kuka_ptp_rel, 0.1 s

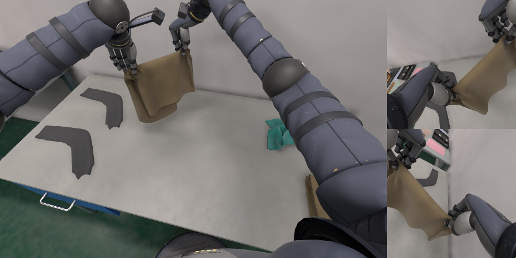R joints 83 13 -48 47 66 -76 -17, 738 -97 1138, 2 1 -100, 74 67 2, 2, tips 20 33 124, 21 51 126, 4 48 126, -13 47 122, -28 49 109. L joints 88 20 -73 84 49 -93 68, 652 74 1141, 3 0 -100, -98 -21 -3, 1, tips 14 -34 124, 21 -49 125, 3 -50 127, -13 -47 122, -27 -49 110. Torso joints 749. Base. Head -12 52. Camera 124 -16 1454, 60 -13 -79, -21 -98 0

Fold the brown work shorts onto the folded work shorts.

R: GRIP(0.0)
L: GRIP(0.0)
